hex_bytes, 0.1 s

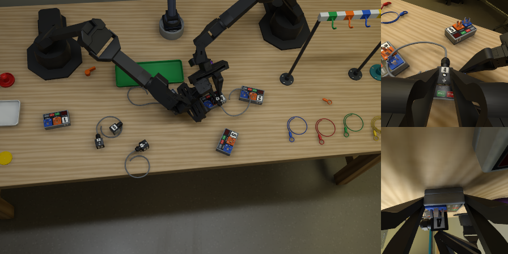R 149 1391 704, 63 70 34, -47 -1 88, 54. L 185 1344 717, 36 73 -58, -86 1 -52, 16. Camera 1412, 6 92 40, 100 -7 0

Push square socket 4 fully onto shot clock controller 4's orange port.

8008008008008008003DF7FD8008048017FF7E5C16
